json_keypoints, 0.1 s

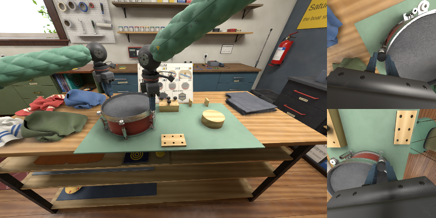R 597 64 154, 0 1 -100, -96 -29 0, 24. L 732 330 157, 0 -1 -100, -50 -86 1, 24. Base. Head 1 32. Camera 150 5 422, 84 1 -54, 2 -100 0
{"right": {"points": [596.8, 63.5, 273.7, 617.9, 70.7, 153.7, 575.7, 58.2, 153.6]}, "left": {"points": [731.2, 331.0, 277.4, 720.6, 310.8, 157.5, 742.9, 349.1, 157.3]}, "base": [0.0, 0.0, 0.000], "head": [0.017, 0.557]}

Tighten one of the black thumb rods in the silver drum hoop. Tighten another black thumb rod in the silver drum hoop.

{"right": {"points": [596.2, 64.6, 274.4, 621.7, 75.0, 154.5, 571.6, 55.1, 154.2]}, "left": {"points": [731.0, 332.0, 277.6, 718.7, 304.1, 157.8, 744.3, 357.7, 157.4]}, "base": [-0.1, 0.0, 0.000], "head": [0.020, 0.557]}
